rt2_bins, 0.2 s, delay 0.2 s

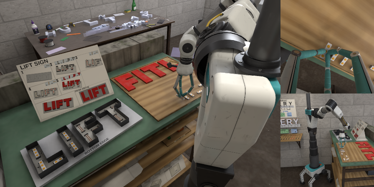R 119 -501 903, 0 0 -100, -62 -78 0, 4, tips 0 -12 198, 5 5 197, -5 5 197. Base. Camera 98 352 1549, 23 -76 -60, -96 -27 -3

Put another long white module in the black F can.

0 129 129 133 128 128 128 255 128 128 128 128 128 128 128 128 128 128 128 128
